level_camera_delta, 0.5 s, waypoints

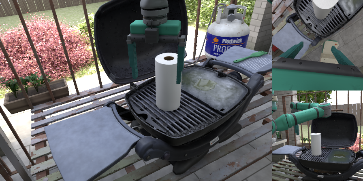R 40 300 522, 0 100 -1, 94 0 -33, 128. Camera 791, -4 55 83, 100 8 0

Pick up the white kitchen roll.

R541603617501500500500
